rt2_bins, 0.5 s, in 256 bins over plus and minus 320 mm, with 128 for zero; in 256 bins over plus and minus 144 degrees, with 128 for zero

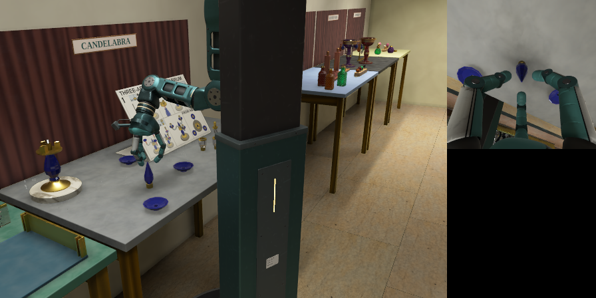R 275 172 106, 0 0 -100, 49 -87 -1, 44, tips 0 -29 152, 27 15 152, -26 15 152. Base. Camera -878 635 587, 78 -52 -35, -56 -83 -2

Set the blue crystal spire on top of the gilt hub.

0 128 128 107 128 128 128 206 128 130 128 126 127 128 130 127 128 128 128 128
